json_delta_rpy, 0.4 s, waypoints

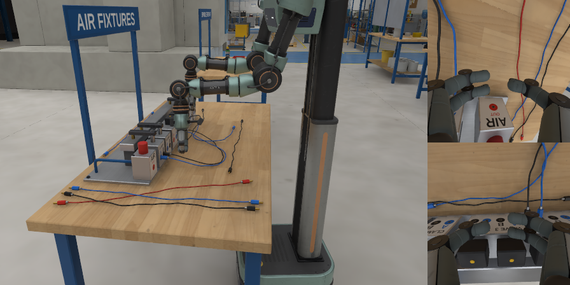R 460 -219 121, 0 0 -100, 17 99 0, 23, tips 0 -21 129, 12 20 131, -12 20 131. L 475 262 91, -2 24 -97, -4 97 24, 23, tips 0 21 129, 12 -20 130, -12 -20 131. Base. Camera 375 1413 584, -1 -93 -37, -100 2 -1

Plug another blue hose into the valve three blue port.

{"right": {"position": {"x": -30.4, "y": -140.3, "z": -37.4}, "rotation": {"roll": -0.1, "pitch": -0.3, "yaw": 4.5}, "grip": 0.18, "thumb": {"thumb_x": 0.0, "thumb_y": 0.1, "thumb_z": 0.0}, "index": {"index_x": 0.0, "index_y": 0.2, "index_z": -0.2}, "middle": {"middle_x": 0.0, "middle_y": 0.6, "middle_z": 0.1}}, "left": {"position": {"x": -0.1, "y": 0.0, "z": 0.1}, "grip": 0.18, "thumb": {"thumb_x": 0.0, "thumb_y": -0.1, "thumb_z": 0.0}, "index": {"index_x": 0.0, "index_y": -0.5, "index_z": 0.2}, "middle": {"middle_x": 0.0, "middle_y": -0.5, "middle_z": 0.2}}}
